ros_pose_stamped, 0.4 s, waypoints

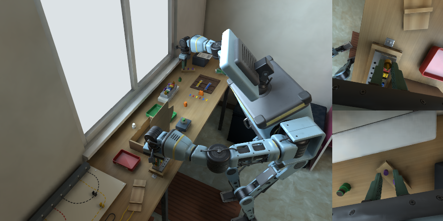R 234 -851 832, 0 -1 -100, -66 -75 0, 25. L 637 35 849, -1 0 -100, 81 -58 -1, 18. Base. Camera 756 835 1941, -16 -73 -67, -97 22 -1
right_pose: {position: {x: 0.2343, y: -0.8515, z: 0.8318}, orientation: {x: 0.936, y: -0.352, z: 0.004, w: 0.003}}
right_gripper: {position: 0.0254}
left_pose: {position: {x: 0.6369, y: 0.0347, z: 0.8493}, orientation: {x: -0.889, y: -0.457, z: 0.005, w: 0.003}}
left_gripper: {position: 0.0178}
base: {forward: 0.0000, left: 0.0000, turn_left: 0.000}

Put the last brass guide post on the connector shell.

left_pose: {position: {x: 0.6369, y: 0.0348, z: 0.8433}, orientation: {x: -0.889, y: -0.457, z: 0.004, w: 0.003}}
left_gripper: {position: 0.0000}
base: {forward: 0.0001, left: 0.0001, turn_left: 0.000}
